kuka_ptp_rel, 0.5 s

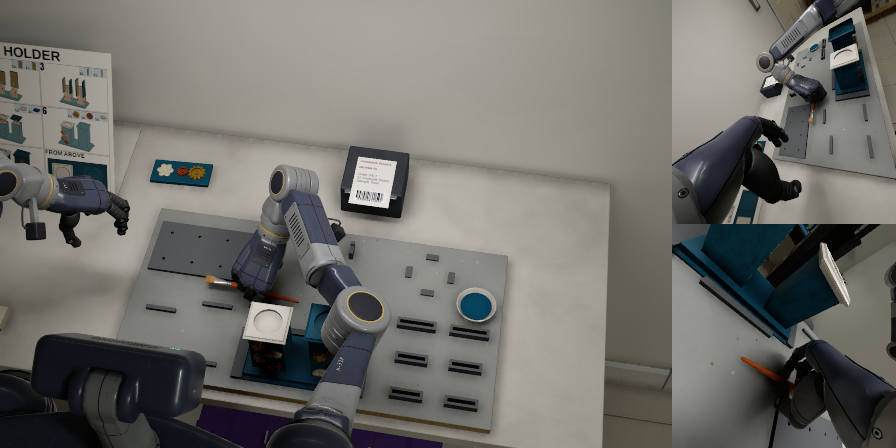R joints -2 78 -72 27 102 -108 -143, 529 -9 24, 5 25 -97, -98 17 0, 0, tips 17 37 105, 20 56 108, 6 44 65, -10 41 58, -21 41 52. L joints 56 78 -49 92 92 -96 -22, 484 242 221, 1 0 -100, -58 82 0, 60, tips 14 -9 124, 24 -84 125, 6 -84 125, -10 -40 66, -21 -39 60. Torso joints 488. Base. Camera -415 -357 1621, 57 12 -81, 18 -98 -2

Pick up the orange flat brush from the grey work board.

R: PTP_REL {A1 0.61, A2 1.65, A3 1.34, A4 1.53, A5 0.21, A6 -1.87, A7 2.06}
R: GRIP(0.5)
R: SET_thumb({thumb_x -0.9, thumb_y -3.6, thumb_z 1.0})
R: SET_index({index_x -0.1, index_y 2.9, index_z 1.6})
R: SET_middle({middle_x 0.0, middle_y 0.2, middle_z -1.1})
R: SET_ring({ring_x -0.9, ring_y 0.7, ring_z -0.7})
L: GRIP(59.7)
